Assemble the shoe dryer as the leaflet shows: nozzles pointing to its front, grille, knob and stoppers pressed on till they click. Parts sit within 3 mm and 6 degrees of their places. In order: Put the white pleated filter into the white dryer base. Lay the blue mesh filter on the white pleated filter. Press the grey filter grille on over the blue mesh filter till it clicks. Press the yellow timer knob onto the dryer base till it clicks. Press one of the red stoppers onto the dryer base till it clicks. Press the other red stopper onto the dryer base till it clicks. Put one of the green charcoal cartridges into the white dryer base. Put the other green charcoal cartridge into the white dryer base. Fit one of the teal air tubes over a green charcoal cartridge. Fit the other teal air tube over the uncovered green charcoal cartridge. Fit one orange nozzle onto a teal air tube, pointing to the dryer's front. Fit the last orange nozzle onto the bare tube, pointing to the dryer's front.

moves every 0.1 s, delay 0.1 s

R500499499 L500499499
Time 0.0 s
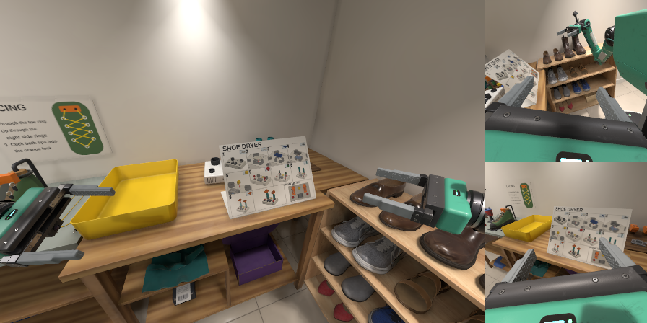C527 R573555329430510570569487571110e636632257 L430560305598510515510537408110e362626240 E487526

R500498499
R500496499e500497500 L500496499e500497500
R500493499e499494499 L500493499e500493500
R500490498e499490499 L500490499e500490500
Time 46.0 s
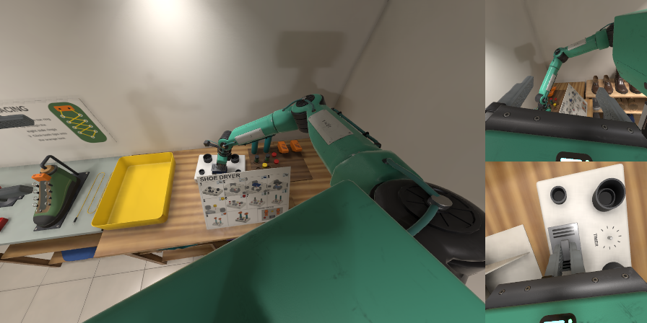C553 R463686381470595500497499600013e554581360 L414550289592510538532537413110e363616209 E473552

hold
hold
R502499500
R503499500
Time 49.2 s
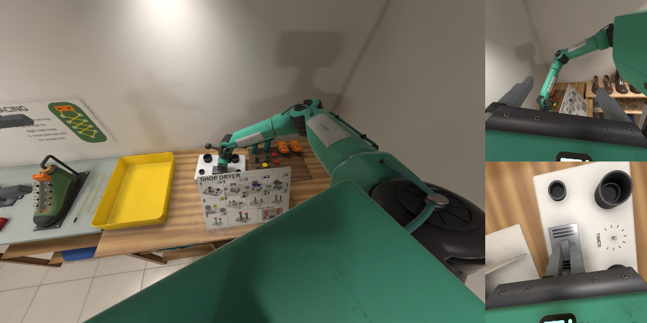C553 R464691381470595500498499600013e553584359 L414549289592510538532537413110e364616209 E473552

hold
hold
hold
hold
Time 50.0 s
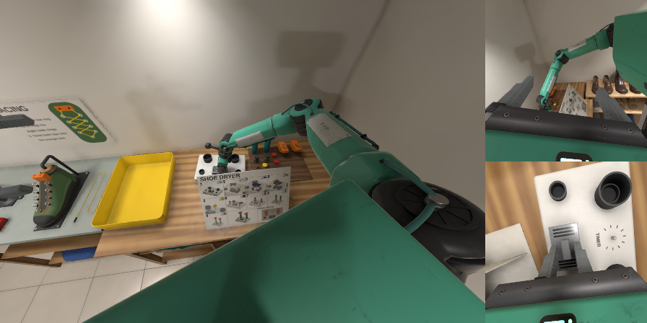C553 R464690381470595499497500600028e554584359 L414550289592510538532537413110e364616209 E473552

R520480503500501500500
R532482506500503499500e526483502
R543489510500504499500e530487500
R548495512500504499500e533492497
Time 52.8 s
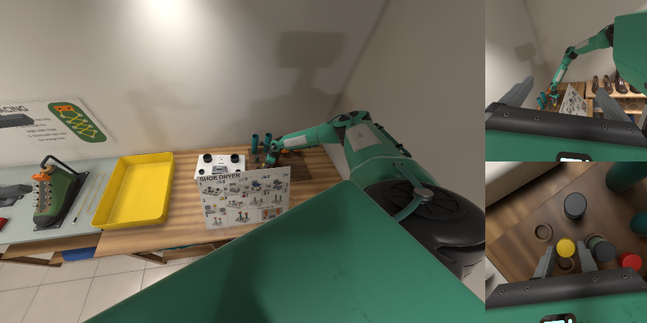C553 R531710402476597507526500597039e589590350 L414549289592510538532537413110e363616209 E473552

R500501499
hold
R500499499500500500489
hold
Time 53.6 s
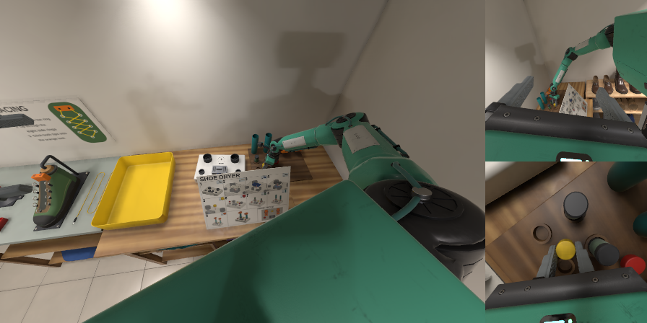C553 R531711402476597507526500597031e588590350 L414549289592510538532537413110e363616209 E473552

R497490500
R495484501
R495483501
R496486500e498491504
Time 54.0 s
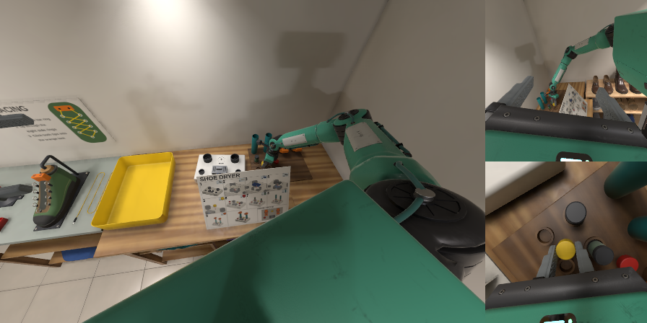C553 R529706403476597507526499597031e589588351 L414549289592510538532537413110e363616209 E473552

R498491499
R499496499
hold
hold
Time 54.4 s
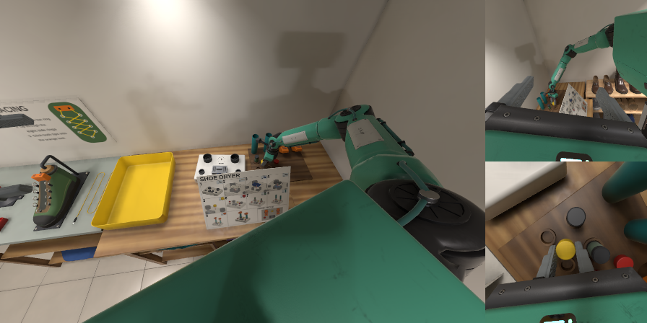C553 R529703403476597507526500597031e589585352 L414549289592510538532537413110e363616209 E473552

hold
hold
hold
R499498498
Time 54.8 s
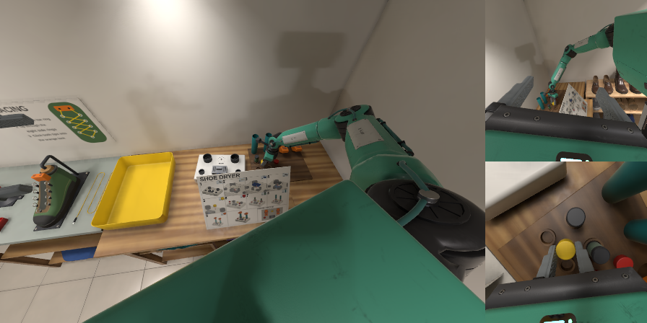C553 R529703403476597507526500597031e589585352 L414549289592510538532537413110e363616209 E473552

hold
hold
hold
R499489499500501500500
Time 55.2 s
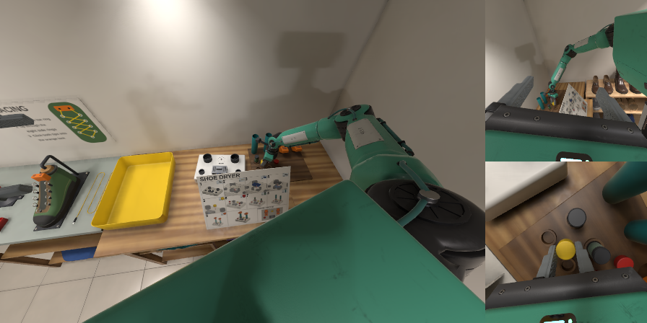C553 R528703403476597507526499597031e589585352 L414549289592510538532537413110e363616209 E473552

R495478500500502500500
R480469501500505500500
R466467501500507500500
R455470501500508500500
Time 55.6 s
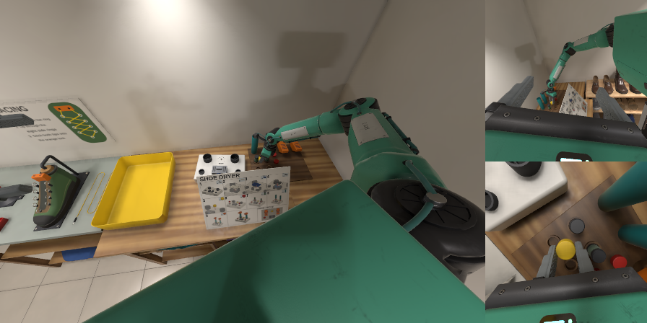C553 R520692404477597509532499595031e588577354 L414549289592510538532537413110e363616209 E473552

R449476502500509500500
R448483502500509500500e463493512
R447487502500509501500e457495512
R447491502500509501500e454501510
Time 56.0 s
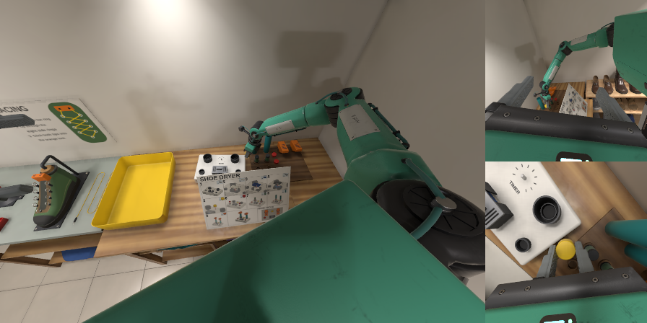C553 R498684404478597512545499589031e574574359 L414550289592510538532537413110e363616209 E473552

R446495502500509500500e451505507
R447501502501509500500e449511504
R448506502501509500500
R455513501500508500500
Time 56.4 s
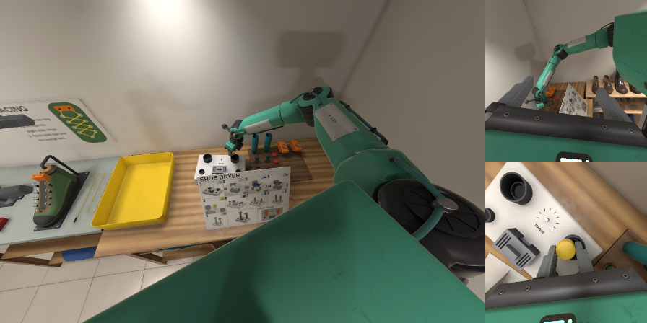C553 R475685405480597515557499582031e553577360 L414550289592510538532537413110e363616209 E473552

R465518501500506500500
R479517500
R491513499
R498506499
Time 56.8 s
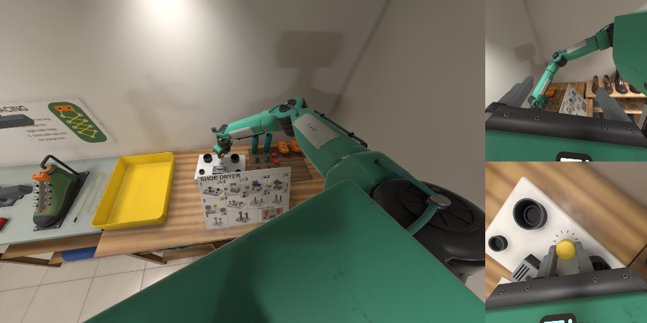C553 R464691405482597516561499579031e542584358 L414550289592510538532537413110e364616209 E473552

hold
hold
hold
hold
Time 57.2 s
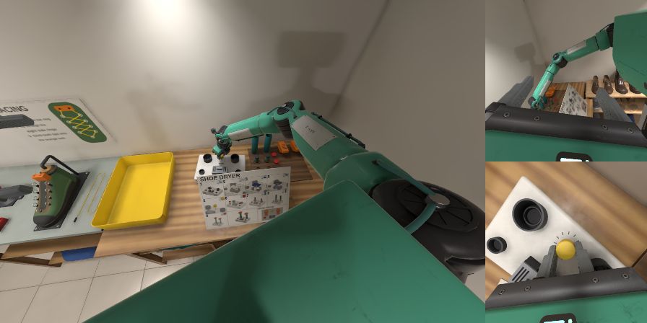C553 R463692405481597516561499579031e540585357 L414550289592510538532537413110e364616209 E473552

hold
R502499499
R503499500
hold
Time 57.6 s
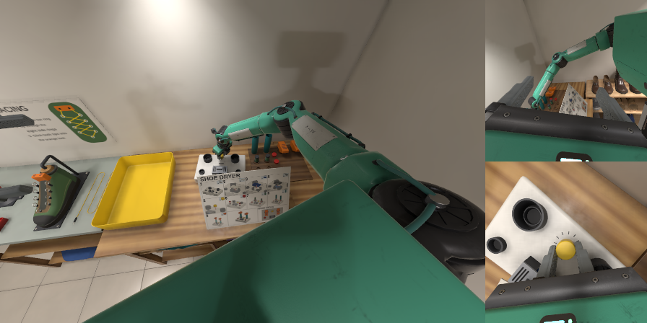C553 R464692406481597516561499579031e540585357 L414550289592510538532537413110e364616209 E473552

R501499499
hold
hold
R501503498
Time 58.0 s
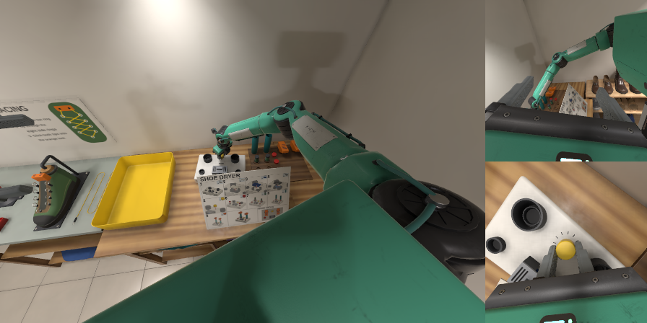C553 R464692406481597516561499579031e540585357 L414550289592510538532537413110e364616209 E473552

R500507498
R500510498
R501510499
R502509499
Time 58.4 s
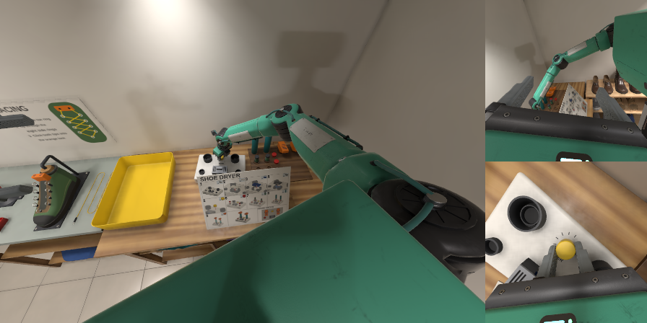C553 R463696405481597516561499579031e539588356 L414550289592510538532537413110e364616209 E473552

R502508499
R501504499
hold
hold
